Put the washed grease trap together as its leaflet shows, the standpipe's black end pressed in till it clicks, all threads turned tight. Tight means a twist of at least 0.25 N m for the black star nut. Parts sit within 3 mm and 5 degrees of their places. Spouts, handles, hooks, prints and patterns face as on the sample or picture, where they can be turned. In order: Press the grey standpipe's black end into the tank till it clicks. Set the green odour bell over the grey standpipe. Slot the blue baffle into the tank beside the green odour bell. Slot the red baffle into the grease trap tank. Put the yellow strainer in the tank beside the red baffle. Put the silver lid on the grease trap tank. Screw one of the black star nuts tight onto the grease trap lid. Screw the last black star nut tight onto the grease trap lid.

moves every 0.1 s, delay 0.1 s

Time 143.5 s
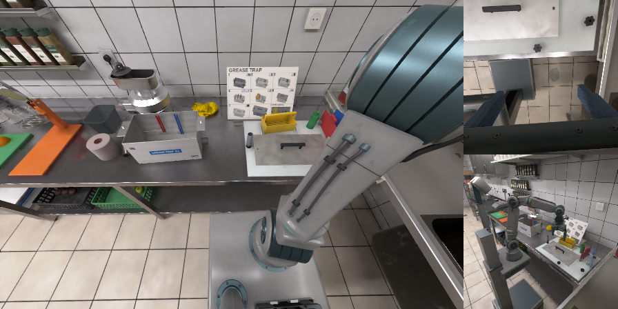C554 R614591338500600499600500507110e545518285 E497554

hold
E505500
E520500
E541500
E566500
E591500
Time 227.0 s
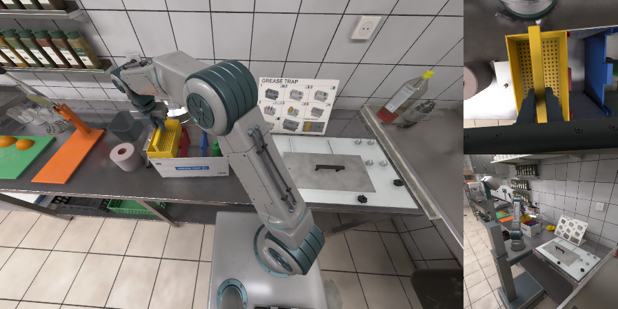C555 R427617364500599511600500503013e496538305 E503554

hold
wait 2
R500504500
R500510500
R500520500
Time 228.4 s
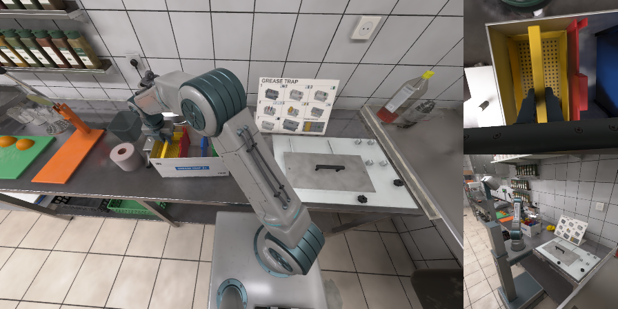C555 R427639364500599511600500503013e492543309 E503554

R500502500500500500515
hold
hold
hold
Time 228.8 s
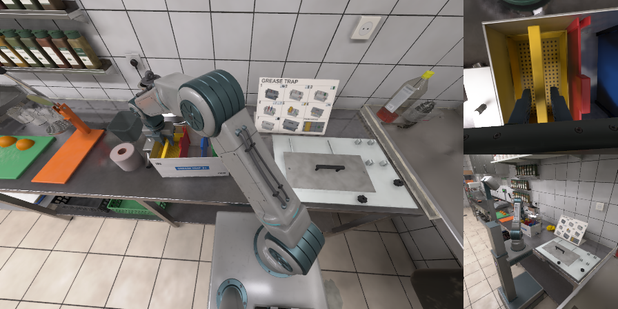C555 R427640364500599511600499503028e491544310 E503554

hold
hold
R500493500
R501486500
R503478499500499500500
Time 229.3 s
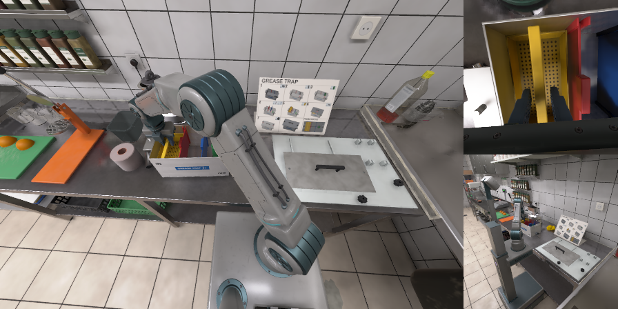C555 R427639364500599511600500503028e492543309 E503554

R508473499
R521472498499497500500
R536475496499494500500
R547479495499491499500
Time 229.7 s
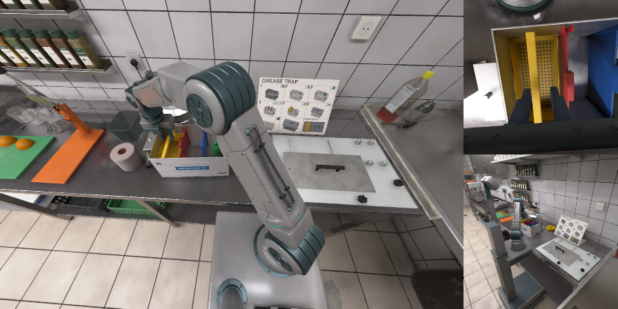C555 R432629364500599511600500505028e497538307 E503554

R552484495499489499500
R554489495499488499500
R555491494499488499500
R555493494499488499500
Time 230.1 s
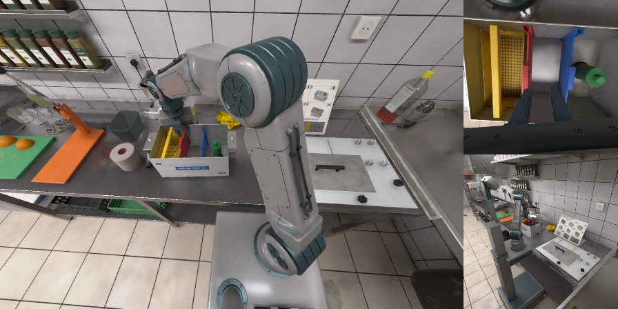C555 R453622362499600510598499520028e512528300 E503554

R555495494499488498500
R555496495499487498500
R555497494499487499500
R555498494499488499500
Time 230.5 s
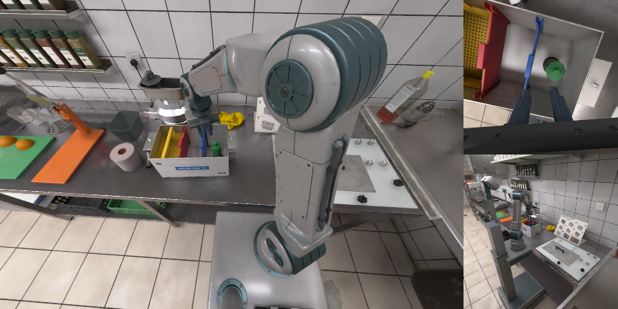C555 R477619359498600508592498538028e525521291 E503554

R555499495499488498504
R555500495499487498500
R555501495499487498504
R555501494499488498500
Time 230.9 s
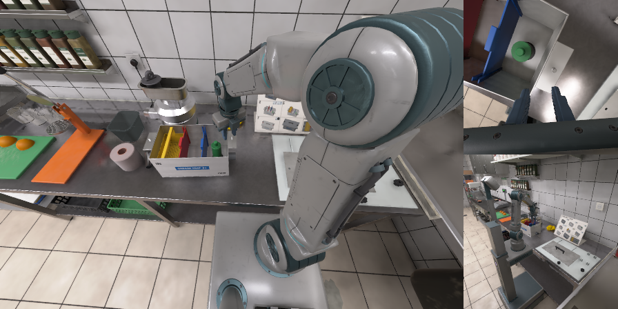C555 R500618357498600507584498555032e533518282 E503554

R555502494499488499503
R555503495500487499500
R555503495500487498504
R555504495500488498500
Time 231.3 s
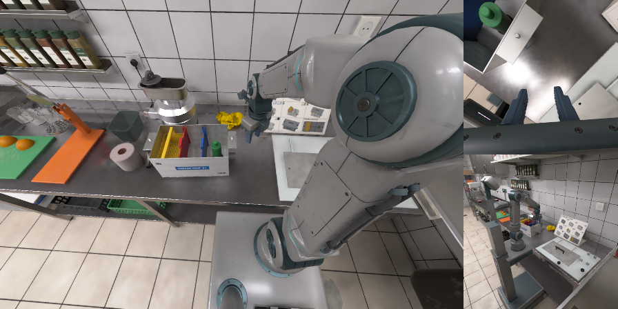C555 R524619355498600506572497569039e538517275 E503554

R555505494499488498504
R555506495500487498500
R555507495500487498500
R555508495500487498500
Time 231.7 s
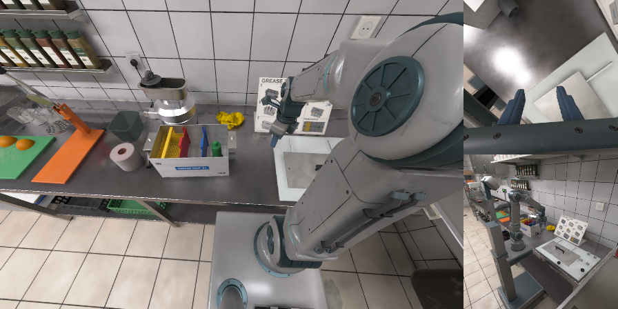C555 R548621353499600506558496581047e541517274 E503554

R555508495500487498500
R554509495500488499500
R554510495500488499500
R554512495500487498500
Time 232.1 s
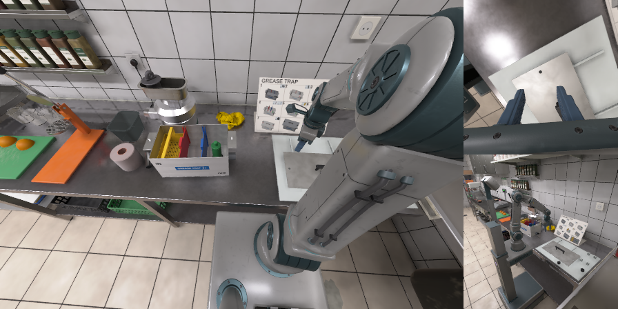C555 R571625350499600505542495591047e544517279 E503554

R553514495500487498500
R553516495500487498500
R552518495501488498500
R550522496501488498500
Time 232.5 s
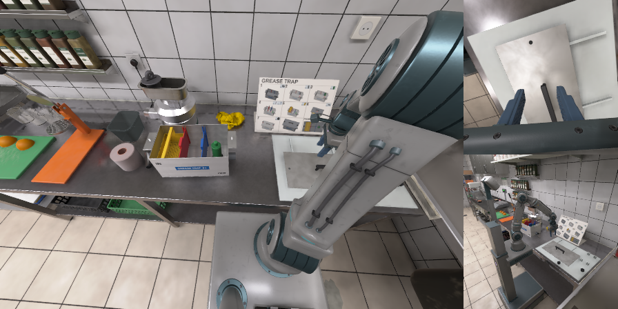C555 R595631348500600505524495597047e552520288 E503554

R547525496501489499500
R539529496500491499500
R529530497500494499500
R515524499
